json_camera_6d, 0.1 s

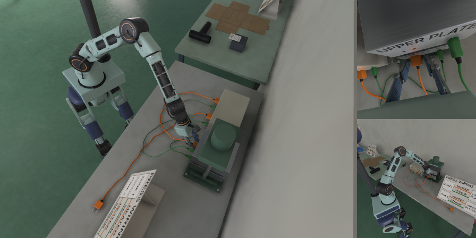R 83 128 1099, 33 65 68, -43 75 -51, 48. Base. Camera 1071, 6 -54 -84
{"arm": {"position": [0.083, 0.128, 1.099], "rotation": [0.842, 0.122, -0.526, -0.426, 0.748, -0.509], "gripper": 0.048}, "base": [0.000, 0.000, 0.000]}

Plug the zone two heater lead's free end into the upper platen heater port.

{"arm": {"position": [0.077, 0.117, 1.088], "rotation": [0.842, 0.120, -0.526, -0.424, 0.749, -0.508], "gripper": 0.048}, "base": [0.000, 0.000, 0.000]}
